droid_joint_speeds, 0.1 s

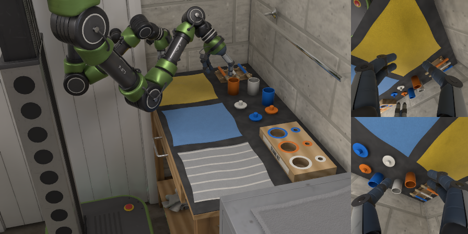R joints -38 28 101 -44 -106 -110, 573 61 948, 21 13 -97, -66 75 -5, 75, tips 0 -47 146, 12 45 146, -12 45 146. L joints -4 -15 147 -28 -81 -140, 428 253 919, 34 0 -94, 72 64 26, 54, tips 0 36 146, 12 -35 146, -12 -35 146. Torso joints 543. Base. Camera 112 -1330 1649, 17 83 -53, 97 -22 -5

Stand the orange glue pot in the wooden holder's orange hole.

[0.02, 0.36, -0.77, 0.06, 0.18, 0.40, 0.40, 0.000, 0.000, 0.000, 0.000, 0.000, 0.000, 0.000, 0.000, 0.000, 0.00, 0.00, 0.00, 0.00, 0.00, 0.00, 0.57, 0.000, 0.000, 0.000, 0.000, 0.000, 0.000, 0.000, 0.000, 0.000, 0.000, 0.000, 0.000, 0.00]
